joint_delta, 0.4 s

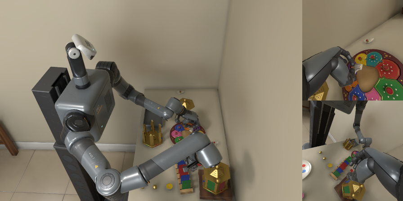R joints 65 59 -45 85 120 -98 -76, 562 -190 1085, 0 0 -100, -50 87 0, 21, tips 17 28 124, 25 66 125, 6 65 124, -13 40 66. L joints 2 31 -26 111 -2 -74 54, 531 252 835, 0 1 -100, -95 -33 0, 0, tips 17 -36 107, 25 -58 109, 6 -45 63, -14 -43 56. Torso joints 697. Base. Camera 591 -847 2050, -19 72 -67, 98 20 -6

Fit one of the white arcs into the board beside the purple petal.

R499499500498500500499501t500500500i500500500r500500500 L502502481461495552505500t503489495i499511493m500500500r500500500 B500500500
